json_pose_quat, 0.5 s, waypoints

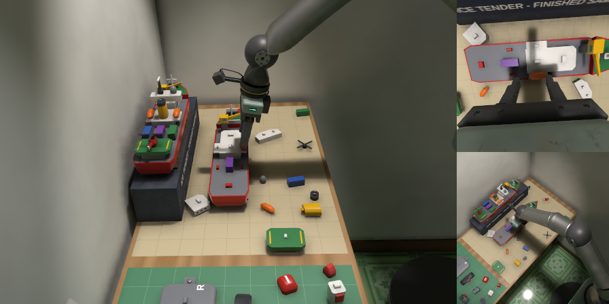R 679 -34 115, 21 -3 -98, 2 -100 4, 51. Camera 660 850 649, 6 -83 -55, -100 -3 -6
{"arm": {"position": [0.679, -0.034, 0.115], "rotation": [0.017, 0.994, 0.010, 0.106], "gripper": 0.051}}

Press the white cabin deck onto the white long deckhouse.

{"arm": {"position": [0.766, 0.109, 0.094], "rotation": [0.005, 0.990, 0.000, 0.139], "gripper": 0.077}}
